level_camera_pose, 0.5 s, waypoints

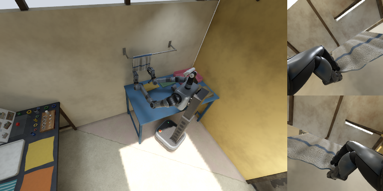R 114 1068 1432, -60 -34 72, 22 -94 -26, 20, tips 17 11 124, 23 46 123, 6 49 124, -13 48 121. L -63 1068 1349, -27 -35 90, -9 94 34, 10, tips 17 -17 123, 23 -39 121, 6 -47 123, -13 -48 121. Base. Camera 1469, 3 75 66, 100 -5 0
R528767608440466572522406474020t500500500i500500500m500500500r500500500 L484767587473465590491594534010t500500500i500500500m500500500r500500500 B500500500

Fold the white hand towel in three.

R528767608440466572522406474002t500519499i500501501m500498501 L484767587473465590491594534000t504457485i499514491m500511496r499500500
